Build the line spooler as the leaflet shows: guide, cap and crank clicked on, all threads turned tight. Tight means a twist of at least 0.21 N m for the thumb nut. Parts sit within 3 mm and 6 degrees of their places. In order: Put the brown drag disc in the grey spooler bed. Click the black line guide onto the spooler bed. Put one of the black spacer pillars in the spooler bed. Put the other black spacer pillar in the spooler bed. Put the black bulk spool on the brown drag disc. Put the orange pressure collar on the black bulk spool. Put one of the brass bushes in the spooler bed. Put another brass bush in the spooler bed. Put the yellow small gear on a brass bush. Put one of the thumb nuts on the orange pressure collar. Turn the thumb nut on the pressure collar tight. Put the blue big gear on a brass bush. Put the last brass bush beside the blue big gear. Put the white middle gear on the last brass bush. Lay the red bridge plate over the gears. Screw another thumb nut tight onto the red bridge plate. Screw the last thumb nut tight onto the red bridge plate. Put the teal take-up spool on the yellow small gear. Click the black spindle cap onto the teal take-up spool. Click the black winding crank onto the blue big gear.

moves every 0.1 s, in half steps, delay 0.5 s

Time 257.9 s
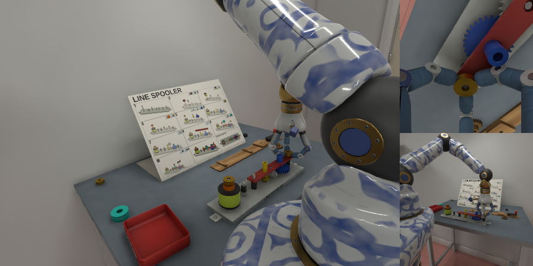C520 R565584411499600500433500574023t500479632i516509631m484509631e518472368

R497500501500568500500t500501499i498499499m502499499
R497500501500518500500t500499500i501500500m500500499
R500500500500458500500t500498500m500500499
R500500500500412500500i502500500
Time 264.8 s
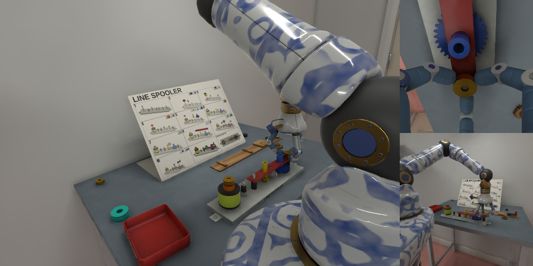C520 R565585412499600500489500599026t500477632i518510631m482511631e512477369

R502498501500436500500
hold
R500500500500496500500i500499500
Rt500501500
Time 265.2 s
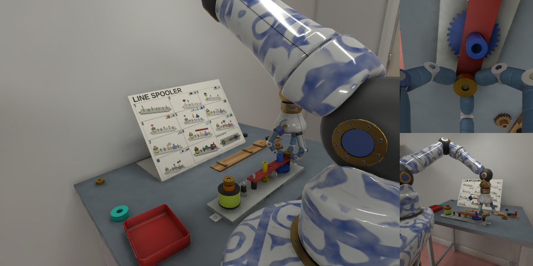C520 R565585412499600499459500591026t500478632i518510631m483511631e514475369

hold
Rt500503501i501501501m500498502
Rt500502500i498500500m500498501
R500500500500510500500t500503498i495498498m503496498e490508501
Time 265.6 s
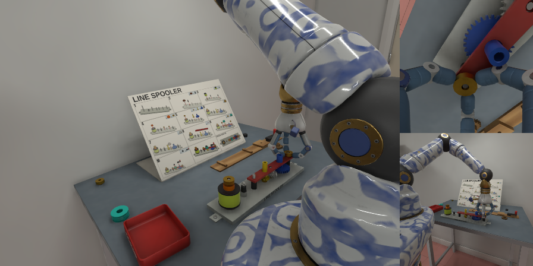C520 R565585412499600500428500570027t500477632i518510631m483512631e518472368

R499500502500548500500t500503498e479518504
R499500502498588499500t500504498i495497497m504497497
R498500499497608501500t500505498i494497497m504497497
R498500499500612500500t500506497i493497496m505496497e469530506
R500500500500612500500m505494496
